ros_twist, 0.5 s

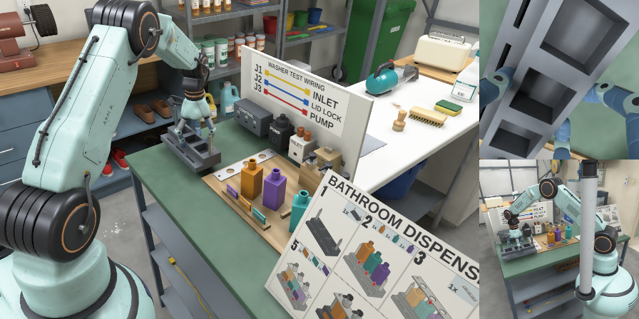R 544 226 64, -2 0 -100, 97 -23 -2, 60, tips 0 -54 147, 22 19 144, -24 19 145. Base. Camera -121 -491 679, 63 51 -59, 63 -78 1

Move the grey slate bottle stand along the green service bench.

twist: {linear: {x: 0.007, y: 0.005, z: -0.041}, angular: {x: 0.00, y: 0.00, z: 0.00}}
gripper: {position: 0.045}
thumb: {thumb_x: 0.000, thumb_y: 0.000, thumb_z: 0.000}
index: {index_x: 0.000, index_y: 0.000, index_z: 0.000}
middle: {middle_x: 0.000, middle_y: 0.000, middle_z: 0.000}
cmd_vel: {linear: {x: 0.000, y: 0.000}, angular: {z: 0.000}}
